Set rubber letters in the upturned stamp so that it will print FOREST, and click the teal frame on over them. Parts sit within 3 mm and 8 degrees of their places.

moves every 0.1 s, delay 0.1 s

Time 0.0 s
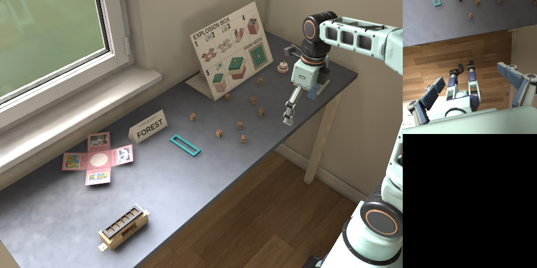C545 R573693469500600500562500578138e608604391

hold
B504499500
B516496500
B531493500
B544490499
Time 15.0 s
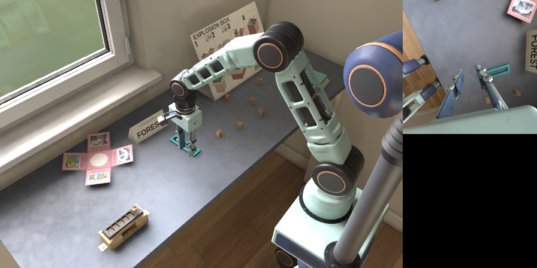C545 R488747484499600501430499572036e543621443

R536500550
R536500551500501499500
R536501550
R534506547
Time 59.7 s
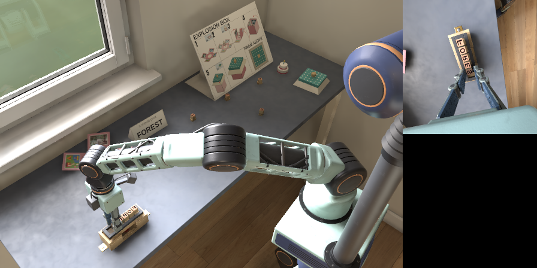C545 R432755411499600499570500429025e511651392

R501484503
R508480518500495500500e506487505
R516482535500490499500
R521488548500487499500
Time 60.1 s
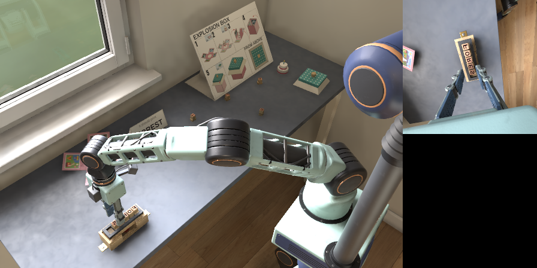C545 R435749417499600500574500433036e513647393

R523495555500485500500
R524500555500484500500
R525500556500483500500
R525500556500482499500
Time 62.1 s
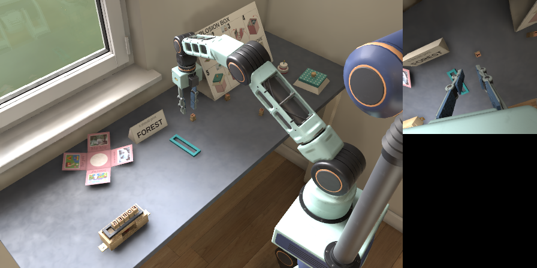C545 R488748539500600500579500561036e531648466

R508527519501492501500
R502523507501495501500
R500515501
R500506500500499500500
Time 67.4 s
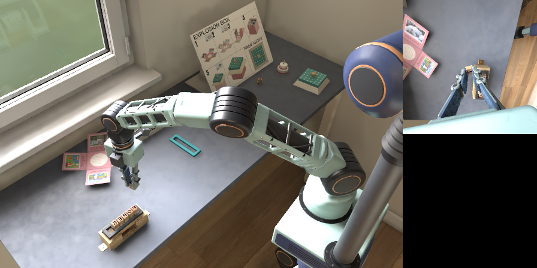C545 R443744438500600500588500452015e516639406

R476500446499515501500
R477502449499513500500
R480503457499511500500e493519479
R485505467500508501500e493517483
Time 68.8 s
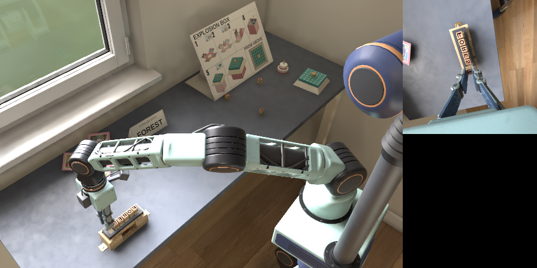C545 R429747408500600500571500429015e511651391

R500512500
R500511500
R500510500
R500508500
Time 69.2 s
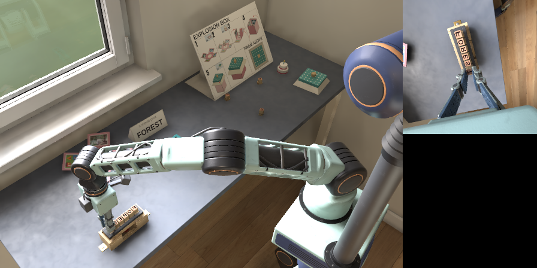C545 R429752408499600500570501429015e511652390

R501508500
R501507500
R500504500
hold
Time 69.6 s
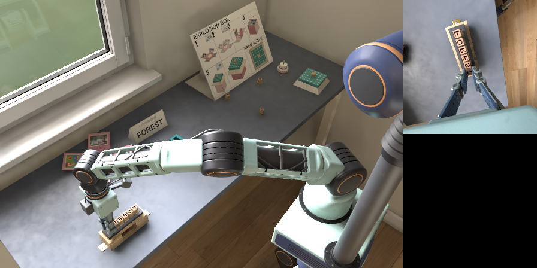C545 R429755408499600500570501429015e510654390

hold
R500500500500500500510
hold
hold
hold
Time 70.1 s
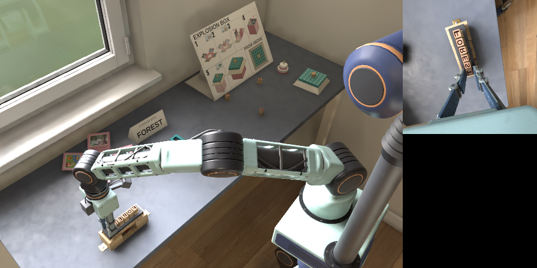C545 R429755408499600500570501429025e510654390

hold
hold
R500493500500500500535
R501485503500499500500
R509480516500493500500
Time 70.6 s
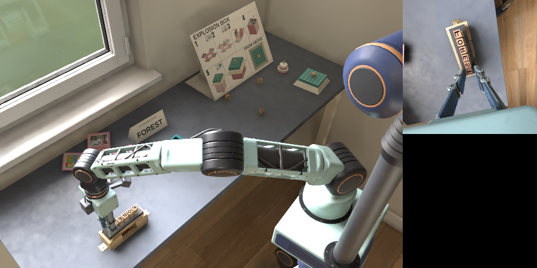C545 R429754408499600500570501429027e510653390

R518482532500488499500
R523488544500484499500
R526495550500480500500
R528499553500478500500
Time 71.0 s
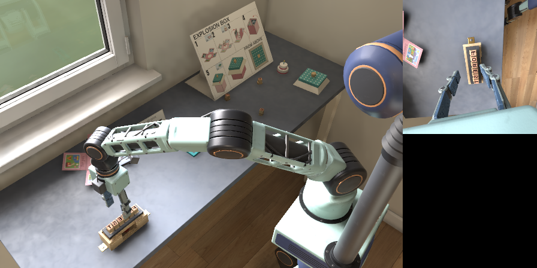C545 R437747423499600500583501444060e514644396

R529500552500477499500
R528500552500476499500
R527500552500476499500
R528500552500475499500
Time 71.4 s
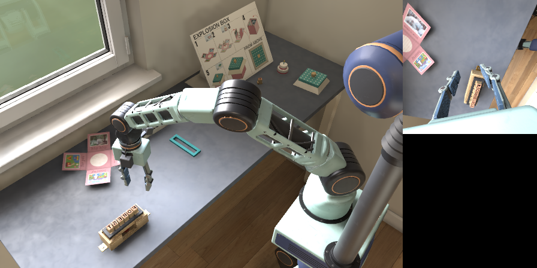C545 R448747443499600500596501473060e519636409

R528500552501475499500e508493528
R528500553501474500500e508494529
R527500553500474500500e509495531
R528500552500475499500
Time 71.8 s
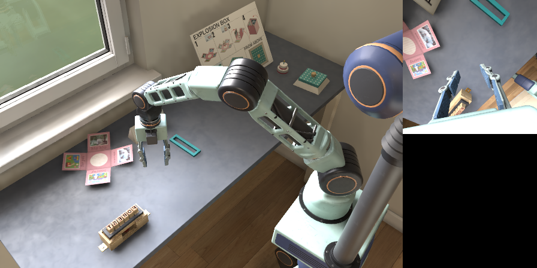C545 R462747470499600500599501516060e522632422

R528500552500475499500
R527500552500476500500
R527501551501478500500
R526508549501479500500
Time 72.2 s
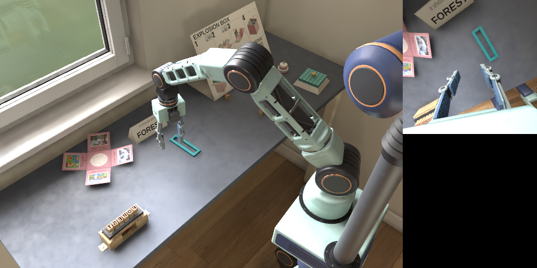C545 R474747493500600500586501550060e527632437

R524516544500481500500
R516525530500485500500
R507529515501489500500
R502524505501493500500
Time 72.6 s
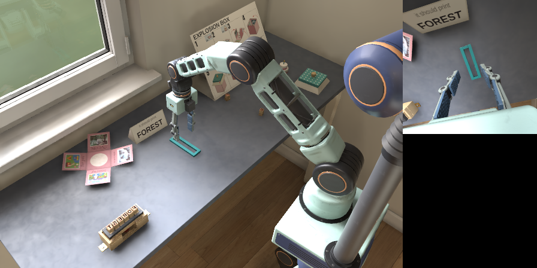C545 R483755509499600499570501571060e530636451

R501515501
R500506500
R500502499
hold
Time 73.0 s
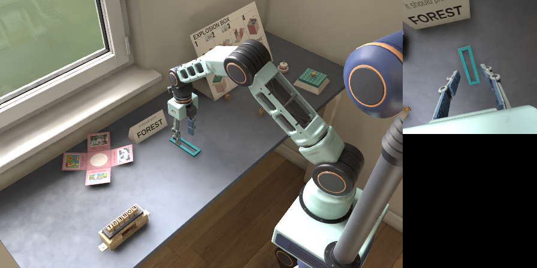C545 R483761510500600500567500574060e528640454

hold
hold
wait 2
R500507500500499500491
R500515500
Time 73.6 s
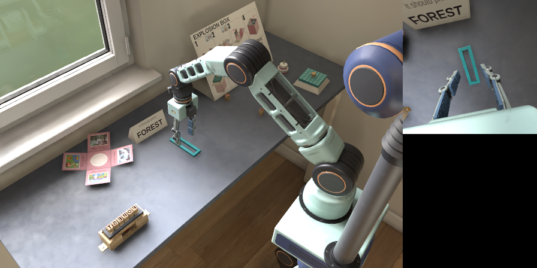C545 R483761510499600500567500574060e528640454

R500519500
R500517501
R500513501
R500509500
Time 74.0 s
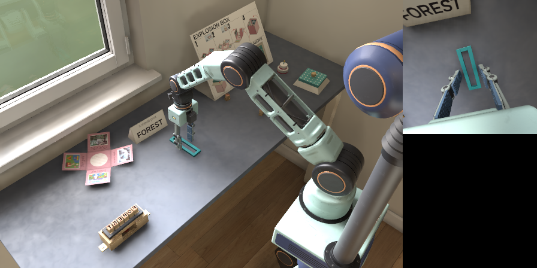C545 R483768510500600500567500575051e526643456

hold
hold
hold
R500500500500500500460
R500500500500500500460
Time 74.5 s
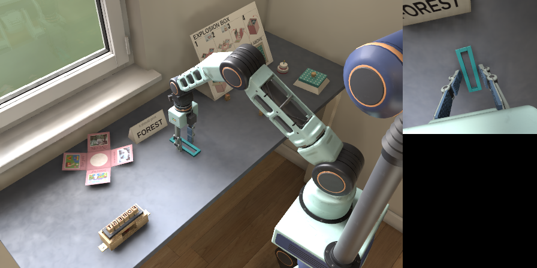C545 R483770510500600500567500575051e526644456

R500500500500500500460
R500500500500500500460
hold
hold
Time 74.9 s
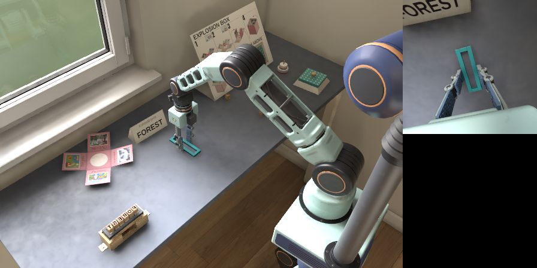C545 R483770510499600500567500575039e526645456

hold
hold
hold
hold
R500492500
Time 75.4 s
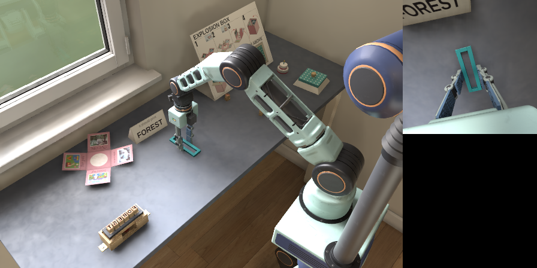C545 R483770510500600500567500575038e526645456

R500482499500499500500
R498467496500493500500
R495455491500487500500
R489454478500483499500
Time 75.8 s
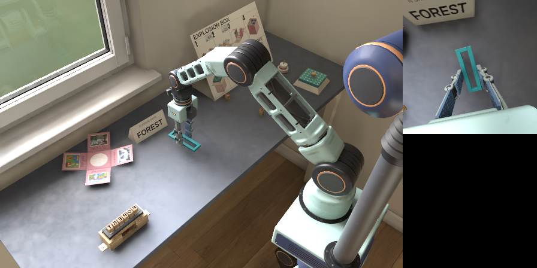C545 R482759508499600501561500579038e528640454

R483462464500480499500e506479475
R476477453500477499500e501484473
R474492447499476500500e498491477
R472499444499475500500
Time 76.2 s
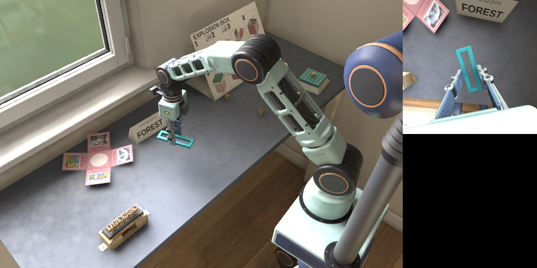C545 R476746495500600501538499593038e532630444

R473500444500474500500
R473500445500474500500
R473500445499474500500
R473500444499474500500
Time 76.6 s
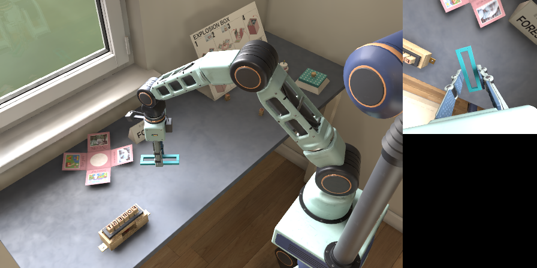C545 R462746467500600500494499600038e529628435

R473500444499475500500
R472500443500475500500
R473501444500476501500
R474501446499479501500
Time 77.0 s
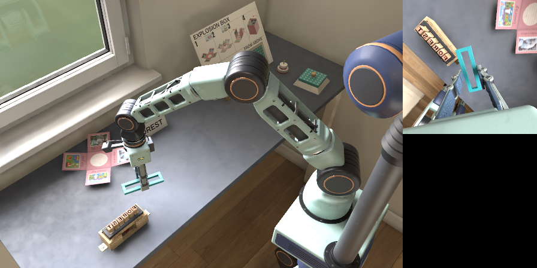C545 R450746442500600500456500590038e525631427

R475501449499481500500
R478502455500484500500
R483505465500488501500
R490507479499492501500
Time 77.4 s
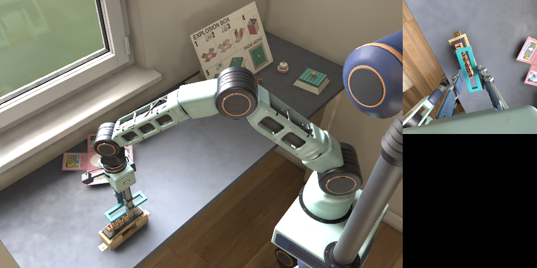C545 R440746421500600500434500575038e519636420

R495508492499496501500
R498506498
R500502500500500500500
hold
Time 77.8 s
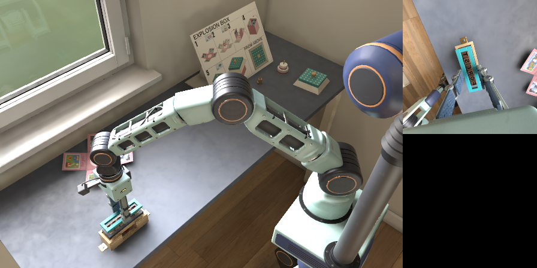C545 R438749417499600499430500571038e516639418

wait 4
R500501500501499500500
R500503500
R500505500
R500505500
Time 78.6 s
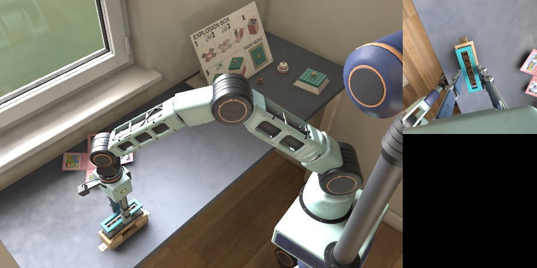C545 R438750417499600500429499570038e516639418

R500506500
R501507500
R501505500
R500501500
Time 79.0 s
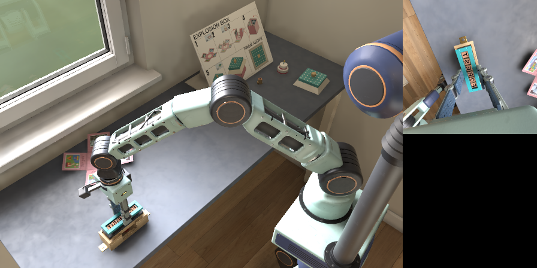C545 R438752417499600500429499570038e515640418

hold
hold
R500503500
R500506500
R500506500
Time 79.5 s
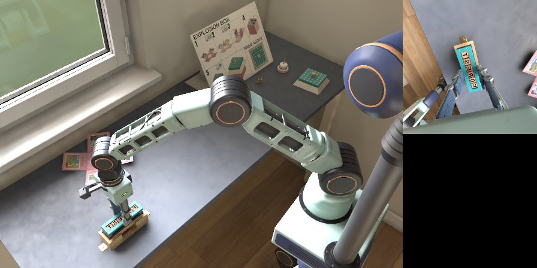C545 R438753417499600500429499570038e515640418

R500506500
R501507500
R500509500
R501512500
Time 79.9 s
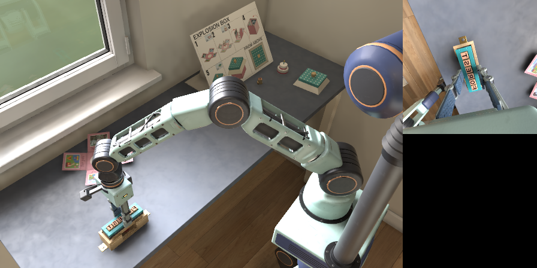C545 R438755417499600500429499570038e514641418

R501515500
hold
hold
R501515500
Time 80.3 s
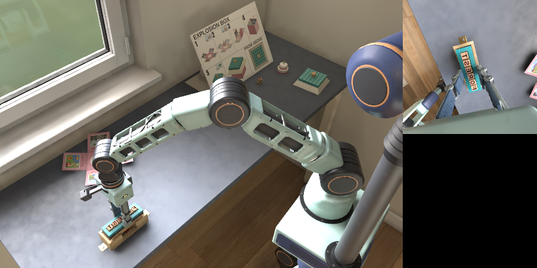C545 R438755417499600500429499570039e514642418

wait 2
R501510500
R501506500
R501502500
R501499500
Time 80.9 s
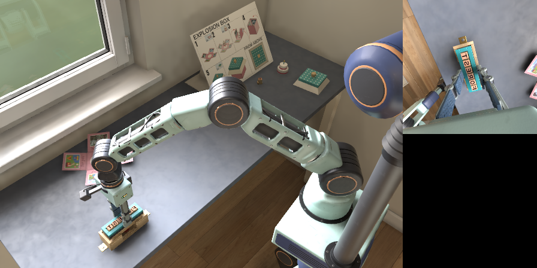C545 R438755417499600500429499570038e514642418

R501497500
R500496500
hold
hold
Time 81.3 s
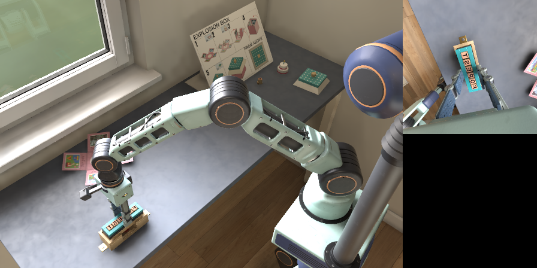C545 R438754417499600500429499570038e515641418

hold
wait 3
R500497500
R501494500
R501491500
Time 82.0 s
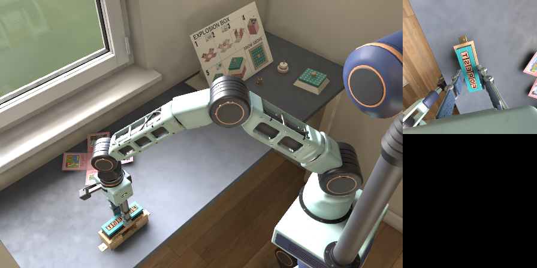C545 R438754417499600500429499570038e515641418

R500490500
R500492500500499500500
R500495500
R500497500
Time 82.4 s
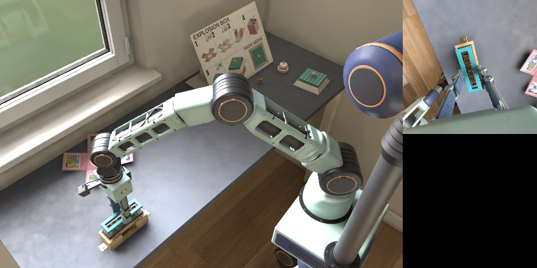C545 R438750417499600500428499570038e516639418

hold
hold
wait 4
R500502499501501501500
R500503499
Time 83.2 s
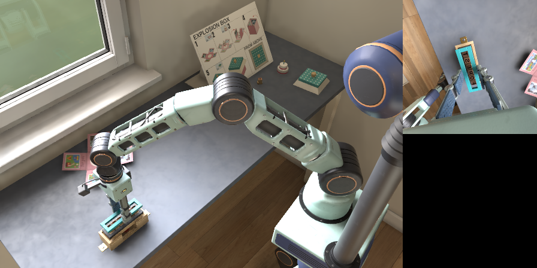C545 R438749417499600501429499570038e517639418

R500504500e499500495
R500505501
R500507500
R500507500
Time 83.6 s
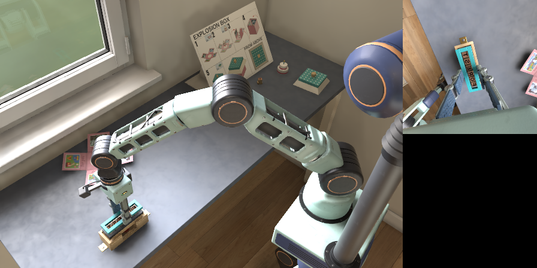C545 R438751417498600501429498570038e516639417

R500505500
hold
hold
hold
R500503500
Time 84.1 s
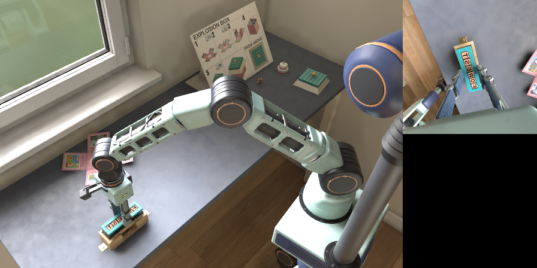C545 R438753417498600501429498570038e516640417

R500506500
R500506500
R500506500
R501508500
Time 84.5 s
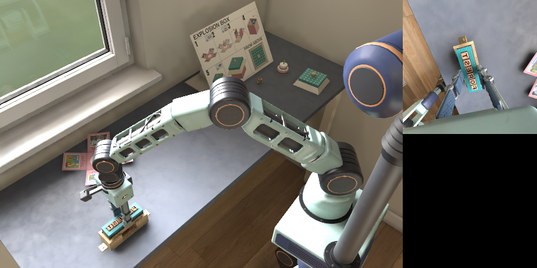C545 R438755417498600501429498570038e515640417

R500511500
R500515500
R501518500
R501518500
